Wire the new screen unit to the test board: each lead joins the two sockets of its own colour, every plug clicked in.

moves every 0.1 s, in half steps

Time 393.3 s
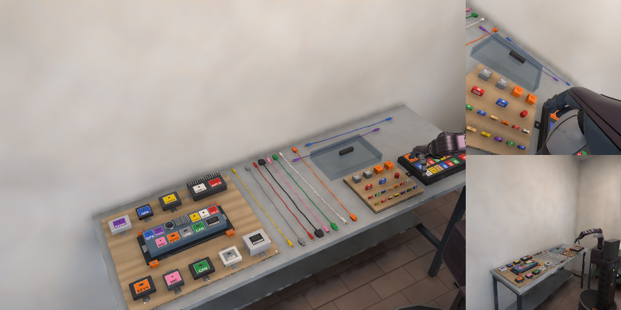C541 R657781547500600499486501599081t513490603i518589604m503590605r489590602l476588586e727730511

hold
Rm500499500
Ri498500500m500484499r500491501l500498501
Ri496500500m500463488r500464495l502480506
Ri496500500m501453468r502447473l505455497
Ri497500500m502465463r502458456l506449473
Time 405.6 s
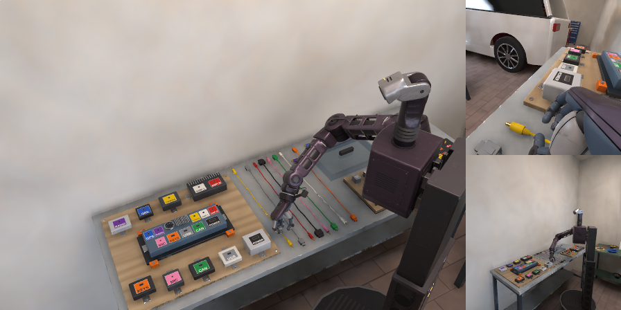C541 R531821507525583450411500455008t515525591i515554592m505536562r492534556l482533550e586754575

hold
R502510488506502502500
R507520479511502506500
R510528474511502506500e475488486
R509530478e492510487
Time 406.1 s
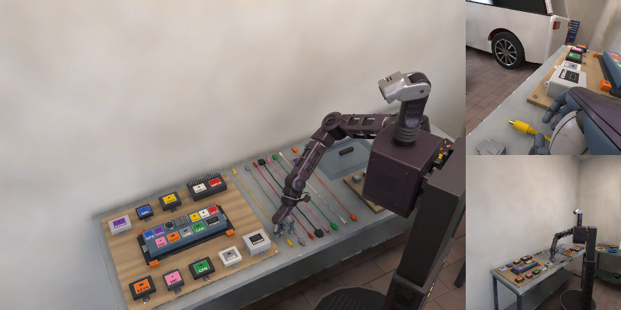C541 R531824504522586454410500456008t515525591i515554592m505536562r492534556l482533550e583751573

R508528482e500524485
R506520487e506522489
R502512492502500501500e506514496
Re503506499
hold
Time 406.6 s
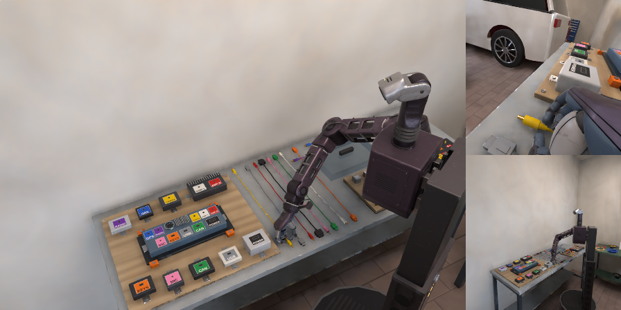C541 R533828502522587455410500457008t515525591i515554592m505536562r492534556l482533550e583755571

hold
Rt500505500i500495500
hold
Ri501495500
Ri501495500
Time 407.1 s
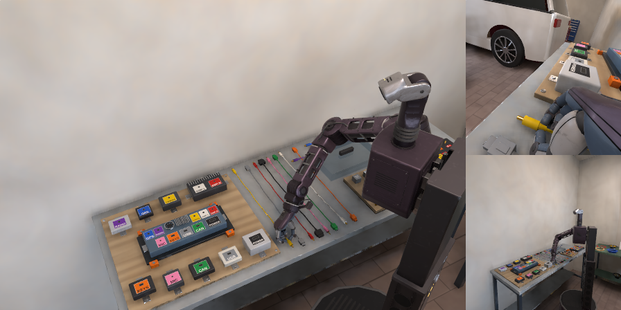C541 R533828502522587455410500457001t515529591i516549592m505536562r492534556l482533550e583755571

Rt500501500i501495500
Rt500502500i500495500
Rt500501498i500498498
Rt501506496i501494495m500500498r500500498l500500498
Rt501510494i502491493m500500497l501500498
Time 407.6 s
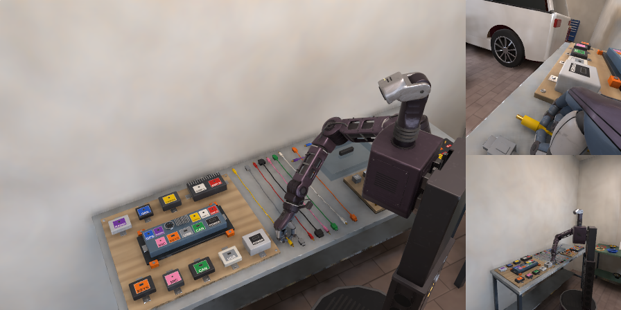C541 R533828502522587455410500457000t515530589i516546591m505537561r492534555l482533549e583755571

Rr500500497
Rt501510495i502490495m500500497l501500498
Rr500500498
Rt501510495m500500497r500500498l500500498
Rt501511494i502490494r500500498l500500498
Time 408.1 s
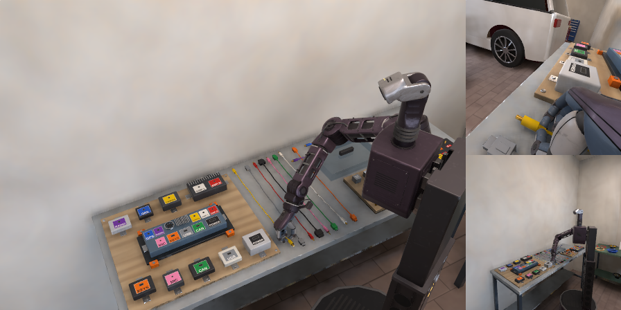C541 R533828502522587455410500457000t515531590i516545591m505537557r492533551l482533546e583755571

hold
R500498500m500500498r500500498l500501498
R500476500e505492510
R500450500501500503500e506476521
R498424506506496506500m500501498r500501498l500501499
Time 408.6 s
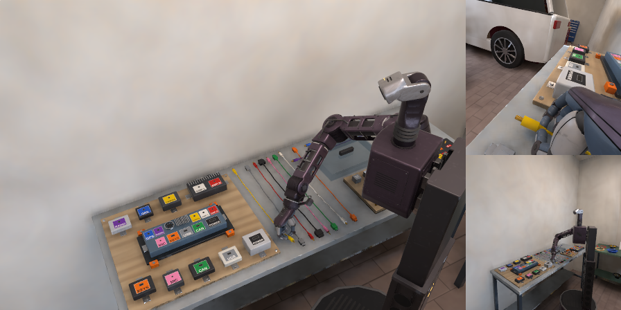C541 R533824502521587455410500457000t514531590i516545591m505537555r492533549l482534544e584753573

R496410511513494513500
R493398515520490517500
R493392517523490520500
R492390518525490521500
R491388520525490521500i502490494r500501499l500501499
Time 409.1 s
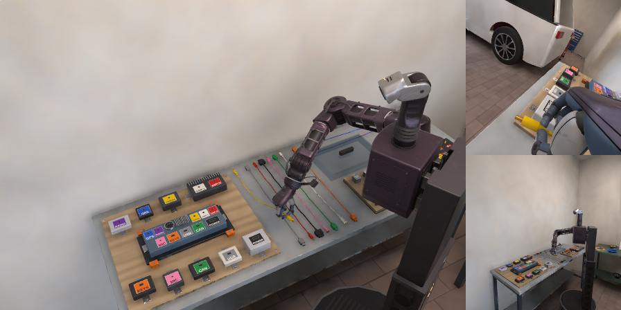C541 R530797507509596473414494450000t514531590i516544591m505538553r492534548l482535543e585738581

R491388520525488521500e495406515
R491390520525488521500e498402512
R492390518524488523500
R492392518525490521500
R492392518525490521500
